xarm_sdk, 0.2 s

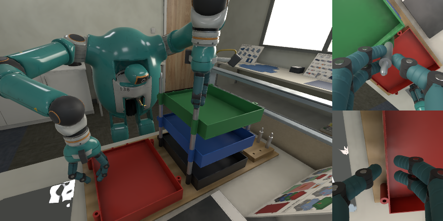R 545 -206 100, -1 6 -100, -13 99 7, 16, tips 0 -17 145, 12 16 147, -12 16 146. L 599 99 335, -6 3 -100, 79 -60 -7, 6, tips 0 13 145, 12 -9 147, -12 -11 146. Base. Camera 947 -125 516, -83 32 -46, 35 94 2
right.set_servo_cartesian([545.0, -206.5, 99.8, 176.3, -0.3, -172.6])
right.set_gripper_position(105)
right.move_thumb(0.0, -16.6, 145.2)
right.move_index(11.5, 16.1, 146.5)
right.move_middle(-11.5, 16.0, 146.2)
left.set_servo_cartesian([598.7, 99.2, 335.1, -176.2, 0.5, 52.7])
left.set_gripper_position(41)
left.move_thumb(0.0, 13.2, 144.7)
left.move_index(11.5, -9.4, 146.7)
left.move_middle(-11.5, -10.6, 146.3)
base.move(0.0, 0.0, 0.0)

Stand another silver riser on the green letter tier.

right.set_servo_cartesian([545.0, -206.4, 100.0, 176.3, -0.3, -172.6])
right.set_gripper_position(106)
right.move_thumb(0.0, -17.4, 145.2)
right.move_index(11.5, 16.3, 146.5)
right.move_middle(-11.5, 16.5, 146.6)
left.set_servo_cartesian([598.5, 99.0, 335.6, -176.3, 0.4, 52.7])
left.set_gripper_position(67)
left.move_thumb(0.0, 15.7, 144.6)
left.move_index(11.5, -11.9, 146.7)
left.move_middle(-11.5, -13.1, 146.3)
base.move(0.2, 0.0, 0.0)
